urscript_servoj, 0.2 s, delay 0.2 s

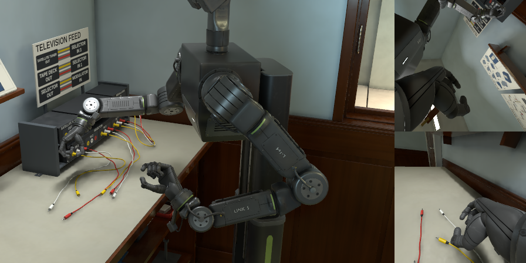R joints 2 48 -2 86 89 -59 -15, 470 -346 126, -11 53 -84, 98 20 0, 11, tips 14 23 90, 15 56 92, 5 37 62, -8 34 56, -18 33 51. L joints -49 10 1 126 -24 59 -43, 287 155 291, 91 3 41, 17 89 -43, 11, tips 14 -23 91, 14 -56 92, 6 -37 63, -8 -34 56, -18 -33 50. Torso joints 843. Base. Camera 421 1407 892, -21 -91 -36, -98 21 3
servoj([0.0362, 0.8403, -0.0344, 1.4979, 1.5545, -1.0377, -0.2565]) # right
rq_move(221) # right
set_thumb([0.014, 0.023, 0.090]) # right
set_index([0.015, 0.056, 0.092]) # right
set_middle([0.005, 0.037, 0.062]) # right
set_ring([-0.008, 0.034, 0.056]) # right
set_little([-0.018, 0.033, 0.051]) # right
servoj([-0.8558, 0.1761, 0.0171, 2.2005, -0.4242, 1.0232, -0.7579]) # left
rq_move(221) # left
set_thumb([0.014, -0.023, 0.091]) # left
set_index([0.014, -0.056, 0.092]) # left
set_middle([0.006, -0.037, 0.063]) # left
set_ring([-0.008, -0.034, 0.056]) # left
set_little([-0.018, -0.033, 0.050]) # left
set_torso([0.843])
set_base([0.000, 0.000, 0.0000])

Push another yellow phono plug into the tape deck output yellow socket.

servoj([0.0795, 0.7333, -0.0803, 1.2965, 1.5560, -1.0022, -0.4489]) # right
rq_move(220) # right
set_ring([-0.008, 0.034, 0.055]) # right
set_little([-0.017, 0.033, 0.051]) # right
set_thumb([0.014, -0.022, 0.091]) # left
set_index([0.014, -0.055, 0.092]) # left
set_ring([-0.009, -0.034, 0.055]) # left
set_little([-0.017, -0.033, 0.050]) # left
set_base([0.000, 0.000, -0.0001])
